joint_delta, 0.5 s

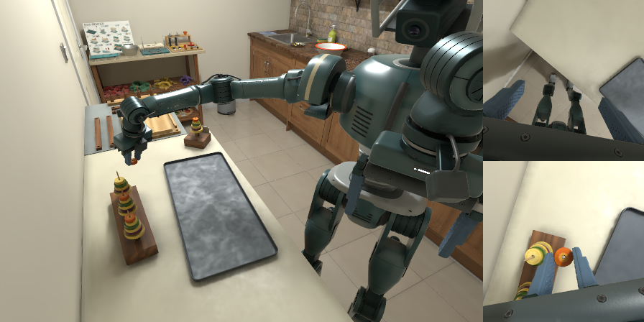R joints 48 74 -41 69 -123 88 76, 426 -674 171, 2 -36 -93, -100 -5 0, 27. L joints 122 21 -100 80 -61 97 -122, 474 81 404, 0 0 -100, 0 -100 0, 110. Torso joints 494. Base. Camera 807 68 690, -65 -49 -57, -60 80 0

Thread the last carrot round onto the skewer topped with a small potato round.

R643363478317384510411497 L500500500501500500501500
